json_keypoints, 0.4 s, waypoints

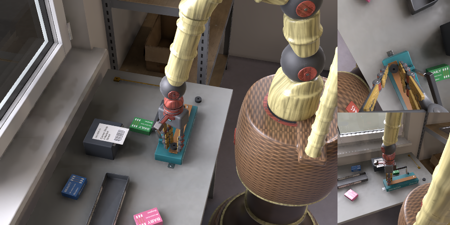R 410 81 825, -1 0 -100, 91 -41 -1, 34. Camera 233 1126 2098, 13 -68 -72, -99 -17 -1
{"arm": {"points": [410.6, 81.5, 944.9, 385.4, 92.1, 825.1, 434.1, 70.1, 824.8]}}

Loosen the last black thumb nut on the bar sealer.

{"arm": {"points": [409.9, 81.8, 945.4, 396.6, 105.2, 825.4, 422.2, 58.2, 825.4]}}
